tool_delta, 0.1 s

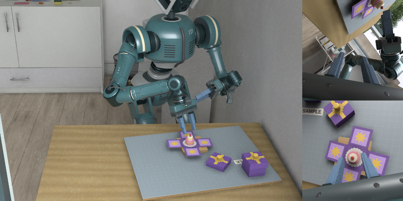R 186 956 1550, 30 90 -33, -83 7 -56, 40. L 237 907 1739, -85 33 -41, 3 -74 -67, 40. Base. Camera 1054, 1 47 88, 100 -2 0

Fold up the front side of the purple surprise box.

R504511495510498516497 L505503500501505503500
